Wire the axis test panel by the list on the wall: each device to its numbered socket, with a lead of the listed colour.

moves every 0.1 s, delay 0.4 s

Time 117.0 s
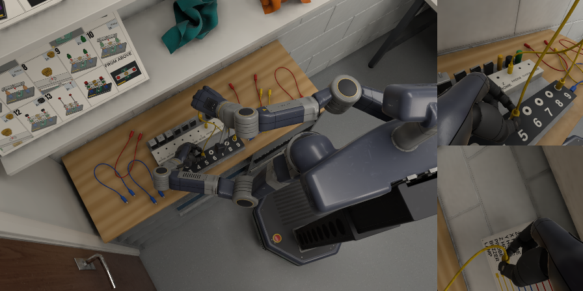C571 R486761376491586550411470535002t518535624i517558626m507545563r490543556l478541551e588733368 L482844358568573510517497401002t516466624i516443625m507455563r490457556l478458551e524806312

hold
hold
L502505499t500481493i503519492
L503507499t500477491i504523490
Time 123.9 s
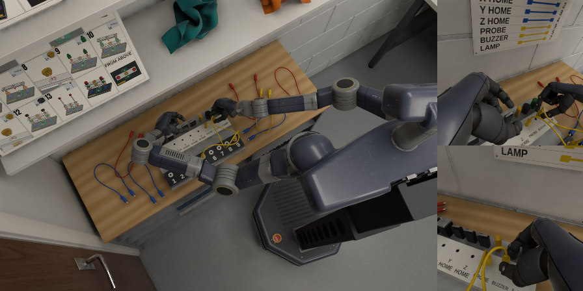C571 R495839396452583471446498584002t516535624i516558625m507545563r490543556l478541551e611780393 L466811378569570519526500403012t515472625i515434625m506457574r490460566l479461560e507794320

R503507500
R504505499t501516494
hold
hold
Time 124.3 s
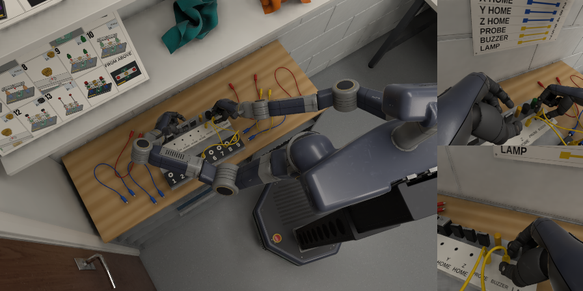C571 R495842396450582471446496584002t516535624i516558625m507545563r490543556l478541551e612782392 L466811378569570519526500403012t515472625i515434625m506457574r490460566l479461560e507794320

R502503499
hold
Rt500519493i504480492
R503506499t500524491i504476489
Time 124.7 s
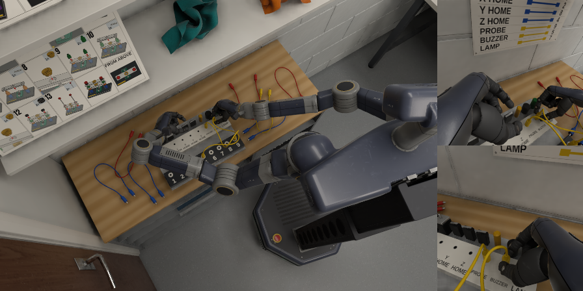C571 R496843397450582471446496584001t517535624i516558625m507545563r490543556l478541551e612782392 L467811378569570519526500403012t515472625i515434625m506457574r490460566l479461560e507794320

R503509499t500524490
R503511500i500475488
R504513501
hold
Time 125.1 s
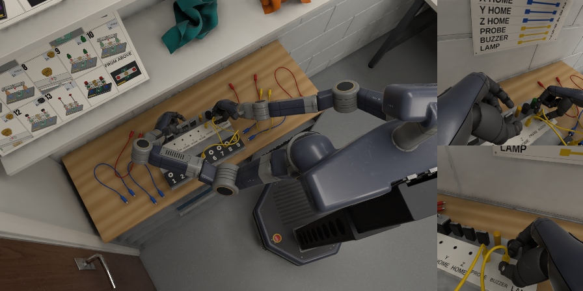C571 R495843397450582471446496584001t517535624i517558625m507545563r490543556l478541551e612782392 L466811378569570519526500403012t515472625i515434625m506457574r490460566l479461560e507794320

R503509499
R502505499
R501502499
R501501499
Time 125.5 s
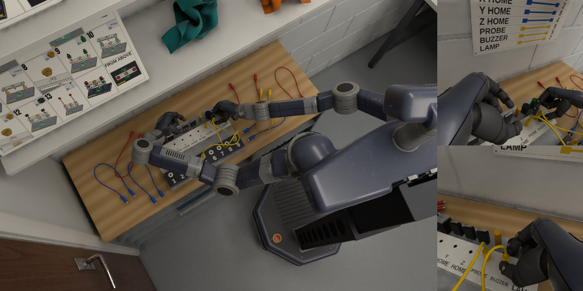C571 R496845397449581471446496584001t517536624i518558626m507545563r490543556l478541551e611783391 L467811378569570519526500403012t515472625i515434625m506457574r490460566l479461560e507794320

hold
hold
Rt501512496i501487495
Rt501500500i501500500
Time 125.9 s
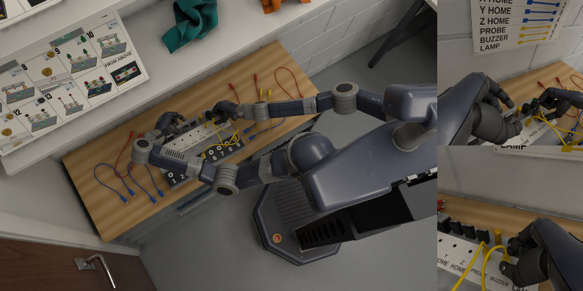C571 R495845396450581471446496584001t516535624i517558626m507545563r490543556l478541551e611783391 L466811378569570519526500403012t515472625i515434625m506457574r490460566l479461560e507794320

Rt500499500i500501500
Rt500497500i500503500
Rt500497500i500503500
Rt499495500i499506500m500500502r500499502l500499501
R502499499m500499505r501496503l501498505
Rm500498507r500499505l500499504
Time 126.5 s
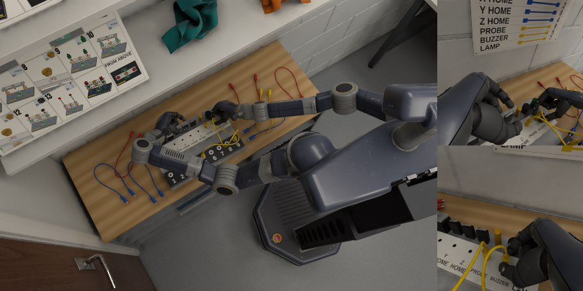C571 R495846396450582471446496584004t516533624i517560626m507545563r490543556l478541551e611783391 L466811378569570519526500403012t515472625i515434625m506457574r490460566l479461560e507794320

Rm500499507r500499504l500499503
Ri499500499r500501505l500499504
R503493501m500501503l501499504
R507483503501499499500m500500502r500501503l501500504
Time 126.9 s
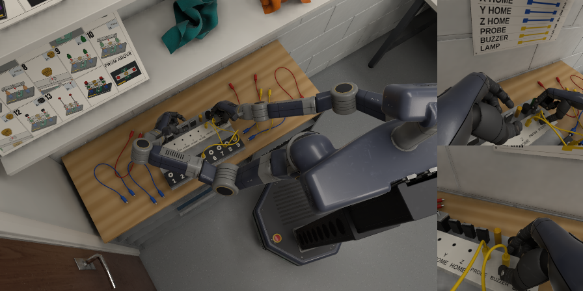C571 R495846396450582471446496584011t516529624i516565626m507544566r490540558l478540553e611783390 L466811378569570519526500403012t515472625i515434625m506457574r490460566l479461560e507794320

R510472504503497496500m500500502r500500502e507488520
R511463505506494491500
R511460506509492488500r500499501
R511462504510490487500r500499501
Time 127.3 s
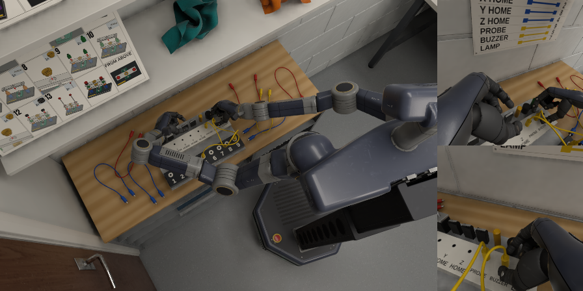C571 R496844397450582472446496584012t515528624i515566625m507543572r490541564l479539558e611783391 L466811378569570519526500403012t515472625i515434625m506457574r490460566l479461560e507794320

R513466504510490486500
R515470507511491487500
R518479509511491488500
R522490511511491488500e503484510
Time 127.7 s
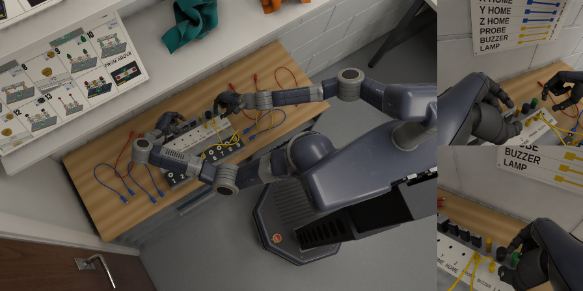C571 R501829400464590477438496578012t515528624i515566625m507543574r490541565l479539560e614776400 L466811378569570519526500403012t515472625i515434625m506457574r490460566l479461560e507794320

R525499513512491488500
R525504513513491489500
R524506512513491490500
R523507511513491490500
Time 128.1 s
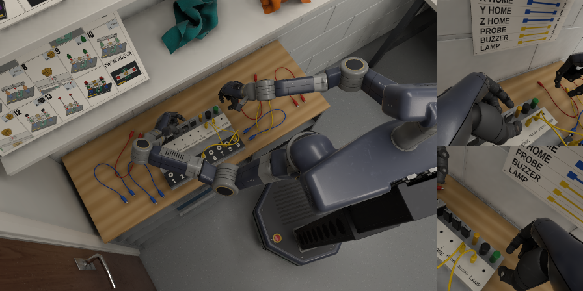C571 R508819404485598489427497568012t515528624i515566625m507543574r490540566l479539560e614767405 L466811378569570519526500403012t515472625i515434625m506457574r490460566l479461560e507794320

R522509511513491490500
R522511511513491491500e506496506
R523512510514491492500e506496506
R523511510515491492500
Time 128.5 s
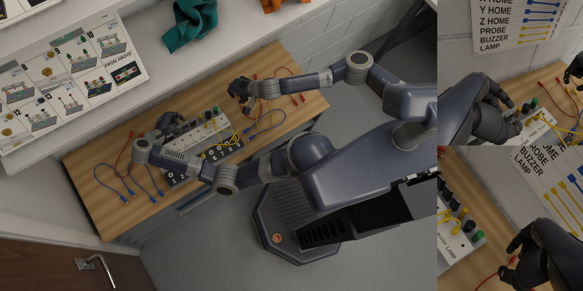C571 R519821410501600507418497557012t515528624i515566625m507543574r490540566l479539560e617764409 L466811378569570519526500403012t515472625i515434625m506457574r490460566l479461560e507794320

R523512510514491492500
R524513511514491493500
R525514511515491494500
R525515512516491494500e511500506
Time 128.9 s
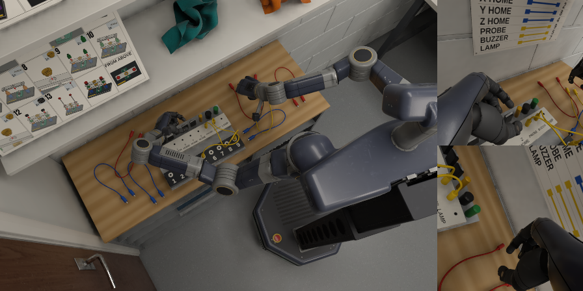C571 R529826416512595528411498545012t515528624i515566625m507543574r490540566l479539560e621762412 L466811378569570519526500403012t515472625i515434625m506457574r490460566l479461560e507794320

R526515512516491495500e511500506
R527516512515491495500e513503506
R530519514516491496500e515506505
R532521516516492497500e517507505
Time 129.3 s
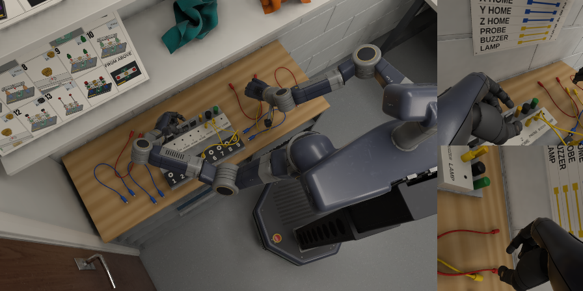C571 R539832422516585551405499532012t515528624i515566625m507543574r490540566l479539560e625763415 L466811378569570519526500403012t515472625i515434625m506457574r490460566l479461560e507794320

R527524513514493497500
R518529508510494498500
R509525503506497499500
R504512501
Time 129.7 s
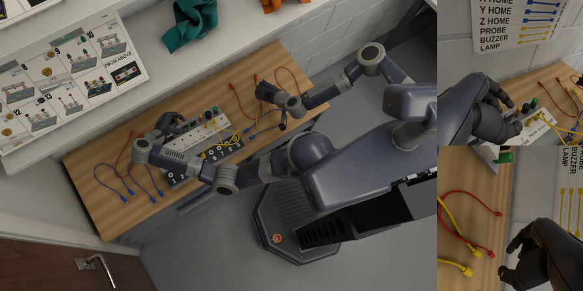C571 R551839429513569571402499518012t515528624i515566625m507543574r490540566l479539560e632764418 L466811378569570519526500403012t515472625i515434625m506457574r490460566l479461560e507794320

hold
R501499499
hold
hold
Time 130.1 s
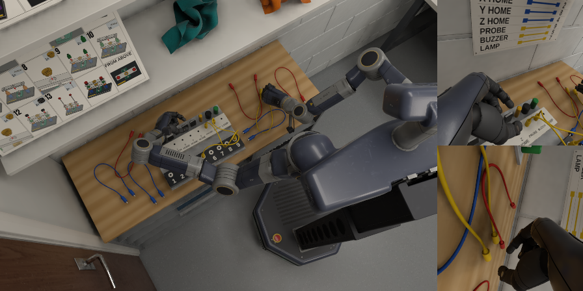C571 R557849433509559580401500511012t515528624i515566625m507543574r490540566l479539560e635770417 L466811378569570519526500403012t515472625i515434625m506457574r490460566l479461560e507794320

R501507500499499500500
R501515500498498500500
R501516500498498501500e499506497
R501513500499498501500e498504497
R501511500
R502509499
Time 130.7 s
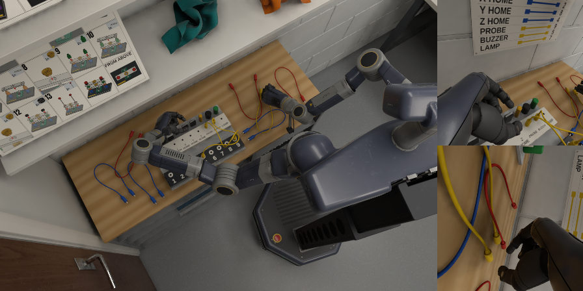C571 R557851433509559580401500511012t515528624i515566625m507543574r490540566l479539560e635771416 L466811378569570519526500403012t515472625i515434625m506457574r490460566l479461560e507794320

hold
R501501500
R501500500
Rt501501500
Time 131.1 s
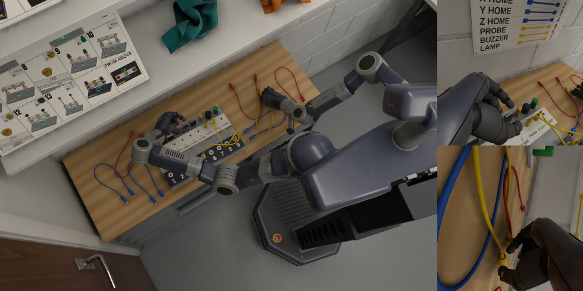C571 R557857433507561579400500508012t515528624i515566625m507543574r490540566l479539560e635774415 L466811378569570519526500403012t515472625i515434625m506457574r490460566l479461560e507794320

Rt501507499i501494499m500500499r500500499l500500499
Rt502514497i502488497m500500497r500500497l500500497
R501498499t502516496i502485496l501500497
R501489497t502513496i502488496m500500497r500500497
R501477495499500501500t501506498i501494498m500500497r500500497l501501498
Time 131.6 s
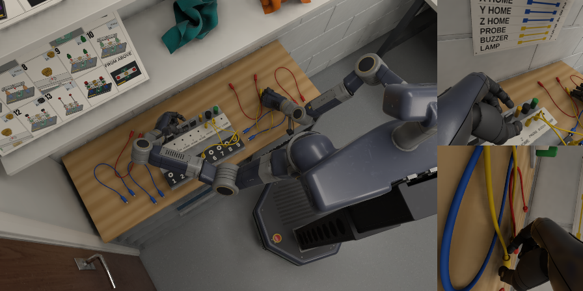C571 R557858433506561579400500508011t515528624i515566625m507543574r490540566l479539560e635775414 L466811378569570519526500403012t515472625i515434625m506457574r490460566l479461560e507794320

R500465492499501504500t500502500i500498500m500500497l500500498e506482511
R500457489498502506500m500500497r500500497l500500498e507481511
R500452487498503508500t500503499i500497499m500500497r500500497l500500498e509480511
R501449488498503509500t501505498i501495498m500500497l500501498e510481510
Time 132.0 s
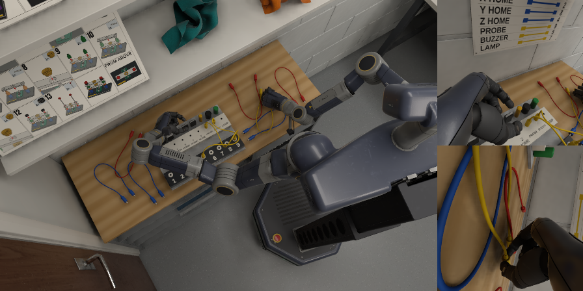C571 R557855432506561579400500508001t516536623i516560624m507543570r490540563l479539557e635774415 L466811378569570519526500403012t515472625i515434625m506457574r490460566l479461560e507794320

R500448490499503509500t500507498i501493498m500500497r500501498l500501498e509482509
R499447494499504510500t500509497i501492497m500501498l500501498e508484507 L503500501
R497448500499504511500t500510497i501490497m500501498r499501498e509483507 L510503508
R496448506499504511500t501511496i502489496r499501499e509483506 L519506516500501500500
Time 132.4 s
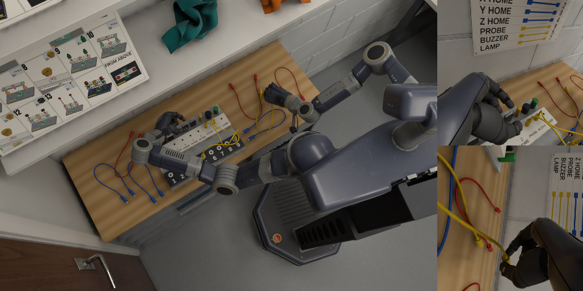C571 R556837427502564577401490511002t515535623i516560624m507543566r490540559l479540554e639766420 L466811378569570519526500403012t515472625i515434625m506457574r490460566l479461560e507794320

R495449510500504512500m499501499l500501499e510484506 L525509522500503500500
R495450513500504513500t501508498i501493498r500501499e509484505 L528510525500503501500
R494450514501504513500t501503500i500497500r500501499e507485504 L529511525499504502500
R494450514502504513500r500501499e506487503 L528511525499505502500
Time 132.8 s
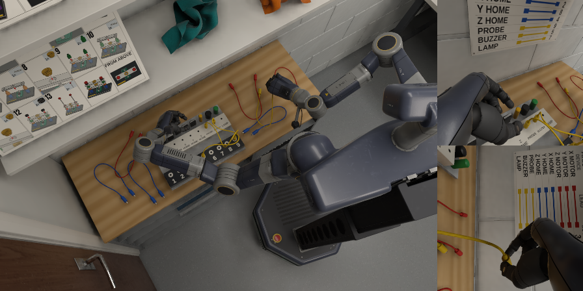C571 R555814426496565576405475517001t515535623i516559624m507544564r490541557l479541552e643758423 L469813381569570519526500403012t515472625i515434625m506457574r490460566l479461560e508795320

R495450513502504513500t501504499i501495499r500501500e505489502 L528511525500505502500
R496449511503504513500t501506499m500500501e504488502 L528511525500505502500
R498448507504504513500e501488501 L528510525500505502500
R499449504504504513500t500504499i500496499e498489500 L528510525500505502500
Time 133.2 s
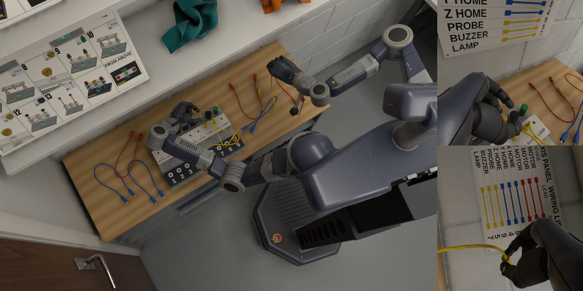C571 R552792432488564576412458522003t515535623i516560625m506545563r490542556l478542551e647751426 L480817391569571514520499402012t515472625i515434625m506457574r490460566l479461560e514800323

R500448502504504512500t499497502i499503502m500499511r500498510l501497509e497486500 L529511525500506502500
R502451500505504512500t499499502i499502502e496488500 L529511524500506502500
R507469500506504512500i499501502r500498508e499496500 L528510524501506502500
R513491502506504511500t499504500i500497500l500500502 L528510524501505502500e503500509
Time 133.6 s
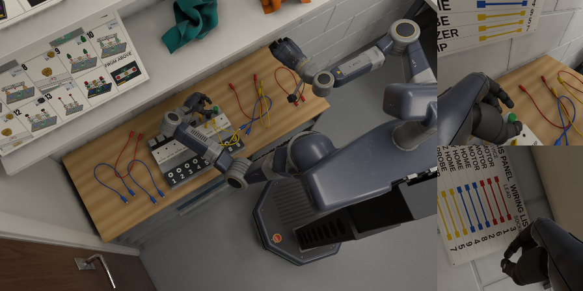C571 R550769436481557580423441525000t516541623i517555623m506545563r490543556l478542551e649746426 L492822403568573508512499401012t515472625i515434625m506457574r490460566l479461560e518803327

R512503503504503507500t500504500i501495500 L520507516500503501500
R506503501i501495500
Rt500501500
Rt501509497i501492497m500500499r500500499l500500499
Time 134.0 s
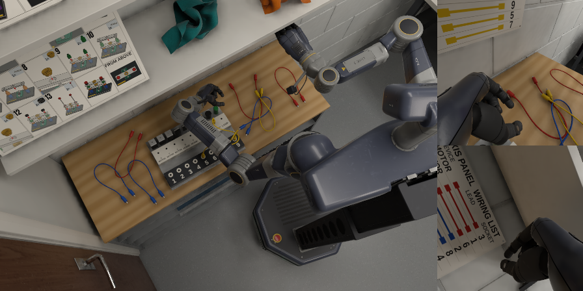C571 R551753437477548585437426524000t515539625i516557626m506544574r490540566l479539560e648741426 L504828413566575502503500400012t515472625i515434625m506457574r490460566l479461560e521805332

Rt501516494i502485494m500500497r500500497l500500497 L500499499
Rt501507498i501495498l501500497 L501499500
Rt501505499m500500497
Rt501502499i501498499r500500499
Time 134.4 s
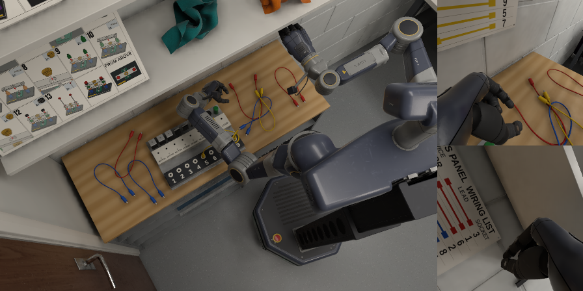C571 R553754438476545586440423524000t515541625i517554626m506544574r490540566l479539560e649743427 L507829416566575501502500400012t515472625i515434625m506457574r490460566l479461560e522805333

Rt500495500i499504500m500500501r500500501l500500501
Rt500487500i498511500m500500503r500500502l500500502
Rt500486500i498512500m500500504
Rm500500502r500500502l500500502
